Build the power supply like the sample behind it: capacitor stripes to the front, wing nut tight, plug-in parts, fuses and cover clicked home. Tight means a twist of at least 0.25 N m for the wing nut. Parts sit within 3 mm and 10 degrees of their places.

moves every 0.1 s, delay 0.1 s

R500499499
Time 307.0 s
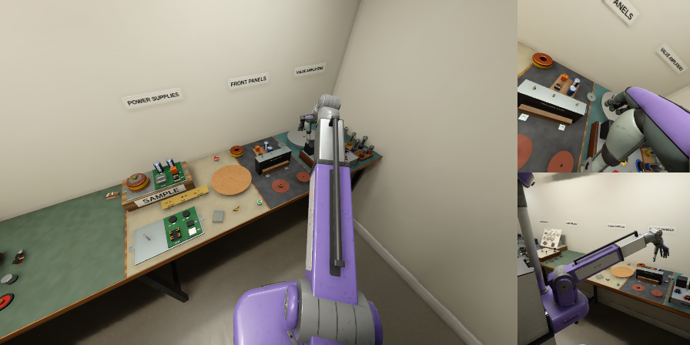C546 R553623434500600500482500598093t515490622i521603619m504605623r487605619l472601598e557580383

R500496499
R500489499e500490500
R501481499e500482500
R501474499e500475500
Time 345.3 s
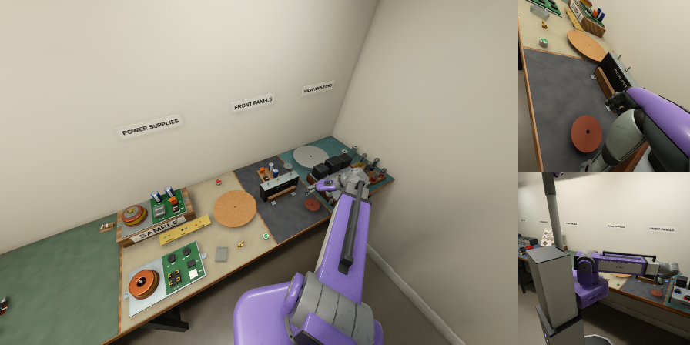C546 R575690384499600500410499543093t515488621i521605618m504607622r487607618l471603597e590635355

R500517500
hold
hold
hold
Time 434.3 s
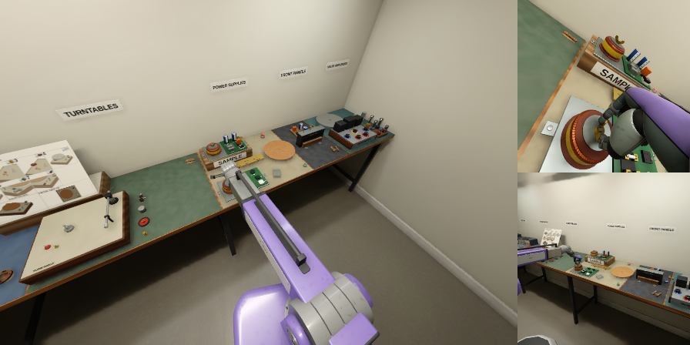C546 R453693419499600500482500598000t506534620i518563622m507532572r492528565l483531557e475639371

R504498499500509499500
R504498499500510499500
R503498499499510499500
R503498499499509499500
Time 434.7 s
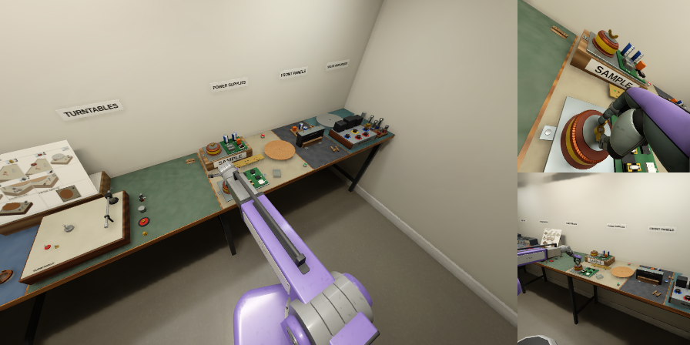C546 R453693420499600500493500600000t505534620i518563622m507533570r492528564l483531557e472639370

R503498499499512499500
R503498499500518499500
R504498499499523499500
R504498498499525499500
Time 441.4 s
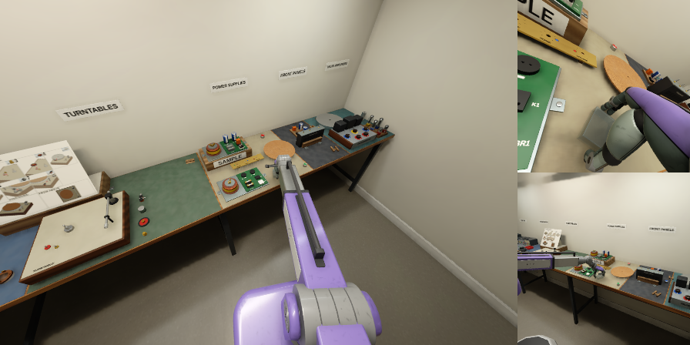C546 R526705449500600500501500600073t515504622i524591623m506592623r491532578l482532570e530649396

hold
R501500499t500503500m500496500
Rt500503500i500499500m500495500
Rt500503500m500495500
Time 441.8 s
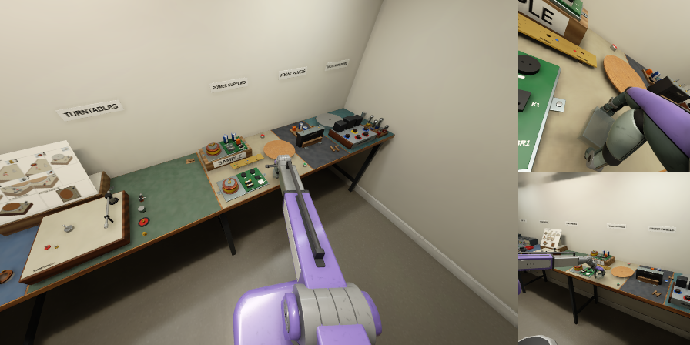C546 R526705449500600500501500600065t515507622i524586623m506587623r491532578l482532570e530650396

Rt500503500m500495500
Rt500503500i500504500m500495500
Rt500503500m500494500
Rt500504500i500501500m500497499
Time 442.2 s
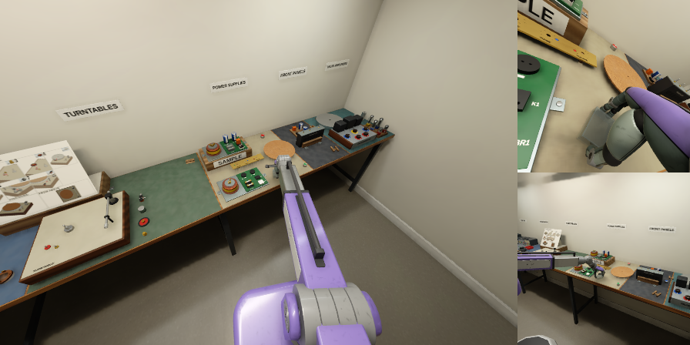C546 R526705449500600500501500600061t515510622i524588623m506582623r491532578l482532570e531650396

Rt500515498i499494501m500493498r500499496l501499498
Rt501526495i499488501m500488497l502499496
Rt501527495i499488501m500485497r500499496
Ri499489500m500482496r500499496l502500496
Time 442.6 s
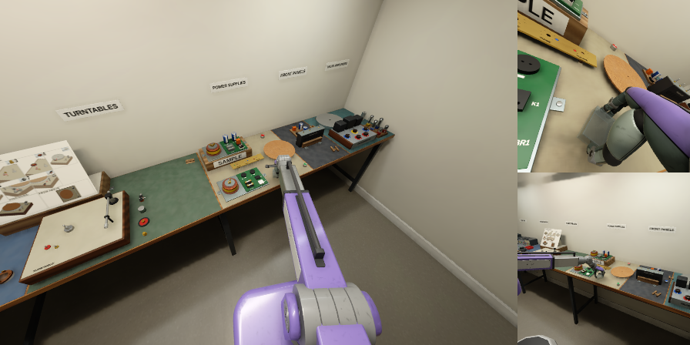C546 R526705449500600500501500600056t516513622i523585623m506583623r491531575l482531567e531650396

Rr500499496l501499496
Rt501526494i500491500r500499496l501499496
Rr500499496l501499496
Rr500499496l501500496
hold
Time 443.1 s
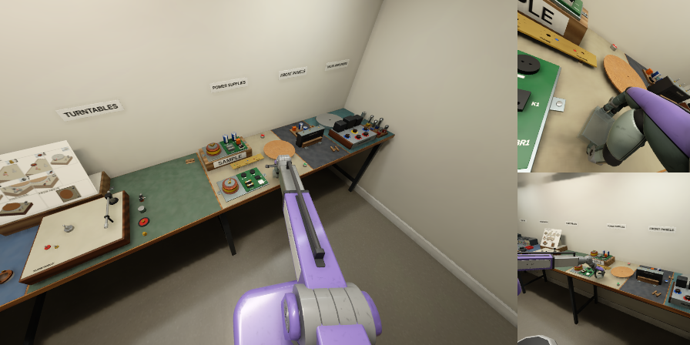C546 R526705449500600500501500600055t516513622i524583623m506582623r492529570l484530561e531650396

Rr500499496l500500498
hold
Rr500500496l500501498
hold
R500493499
R500482499r500500497
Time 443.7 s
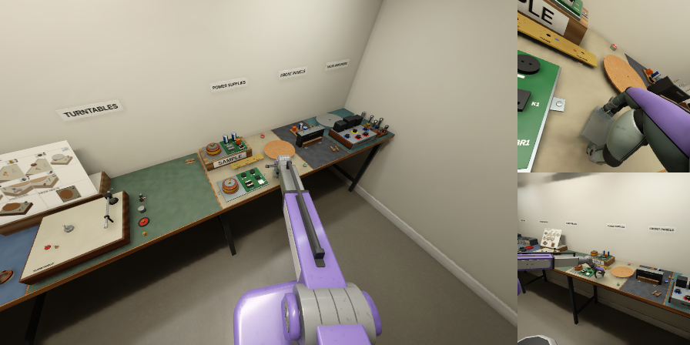C546 R526705449500600500501500600055t516513622i524583623m506582623r492529565l483531556e531650396

R496469497500498500500
R490457493500494500500
R477455487500489500500
R462463479500484500500
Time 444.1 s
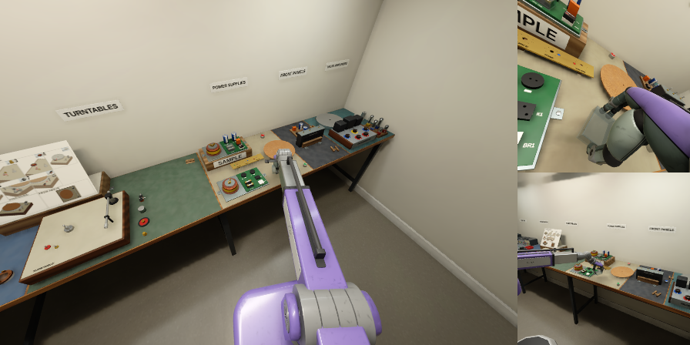C546 R523692447501600500495500600055t516513622i524583623m506582623r492529564l483531556e530640395

R450476473500482501500
R445487470500482501500
R444497469499481501500
R442505468499481500500
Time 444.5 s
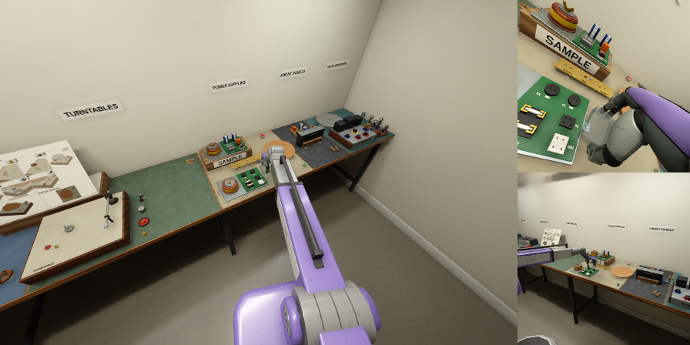C546 R503683436501600501471500596055t516513622i524583623m506582623r492529564l483531556e520631387

R448514471500483501500
R457523476500486501500
R471528483500490501500
R486527492499495501500
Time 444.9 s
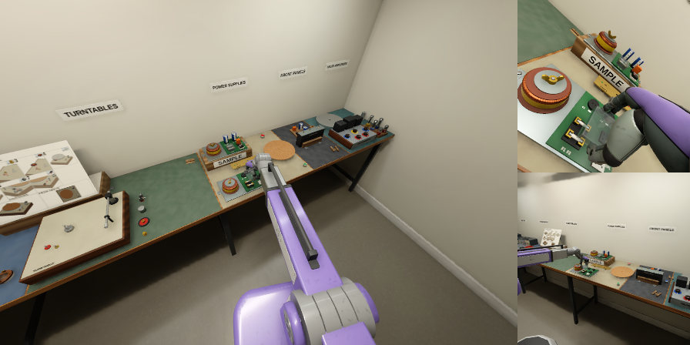C546 R484690426501600500451500587055t516513622i524583623m506582623r492529564l483531556e508635379

R496519497
hold
R501502499500500500500
hold
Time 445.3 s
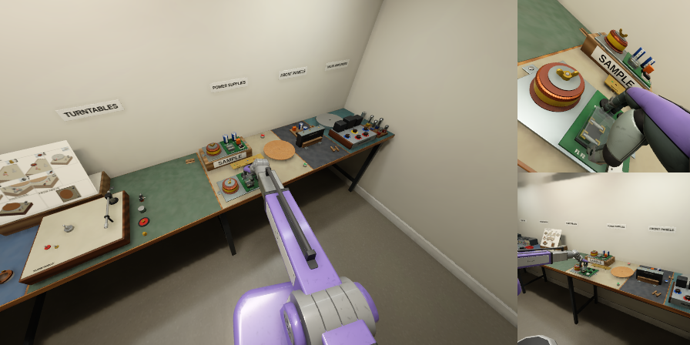C546 R482696425500600500449500586055t516513622i524583623m506582623r492529564l483531556e505642379

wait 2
R502500499500501500500
R503501499
R502502499500501500500
R501504499
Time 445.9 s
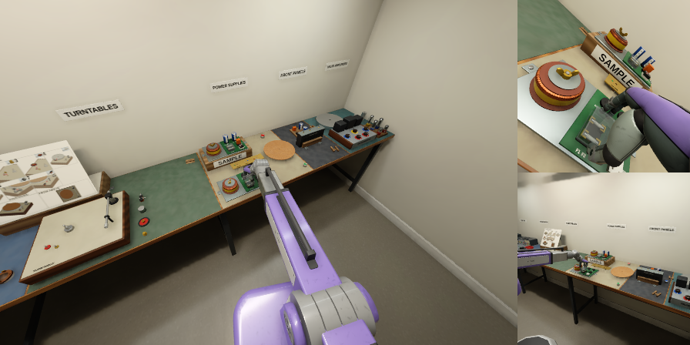C546 R482697424500600500449500586055t516513622i524583623m506582623r492529564l483531556e505642378

R501505499
R501505499
R501504500
R501505500
